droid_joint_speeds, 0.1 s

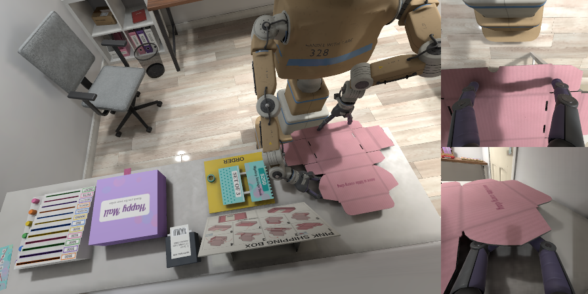R joints 60 11 -72 14 -29 47 119, 602 -118 815, 45 83 -34, 89 -45 8, 3, tips 0 -10 146, 0 10 147. L joints 94 -9 -111 101 -71 -7 112, 296 28 818, 9 0 -100, -3 100 -1, 126, tips 0 75 146, 0 -74 147. Torso joints 482. Base. Camera 789 -487 1767, -45 -5 -89, 13 98 -12

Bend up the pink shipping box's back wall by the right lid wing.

[-0.01, -0.01, 0.00, 0.00, 0.01, -0.01, 0.00, 0.98, 0.000, 0.000, 0.000, 0.000, 0.000, 0.000, 0.23, 0.05, -0.02, -0.08, -0.07, -0.26, -0.12, 0.00, 0.000, 0.000, 0.000, 0.000, 0.000, 0.000, 0.000, 0.000, 0.000, 0.00]
